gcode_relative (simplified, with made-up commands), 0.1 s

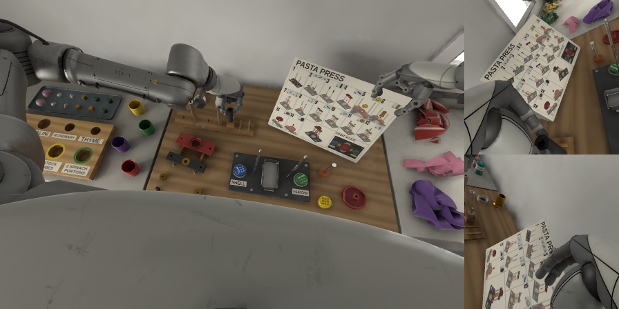R 526 -368 1153, 0 0 -100, 81 58 0, 58, tips 13 14 134, 25 88 136, 7 88 135, -11 44 71. L 511 74 1046, 0 0 -100, -47 88 0, 7, tips 16 -33 134, 17 -64 135, 7 -49 67, -11 -46 61. Base. Head 9 66. Camera 114 8 1584, 40 6 -91, 15 -99 0

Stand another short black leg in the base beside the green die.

T1 G91 G1 X0.0 Y0.0 Z0.0 A0.0 B0.0 C0.0 S58.4
T2 G91 G1 X-11.1 Y-19.7 Z7.5 A0.0 B0.1 C-4.0 S0.0
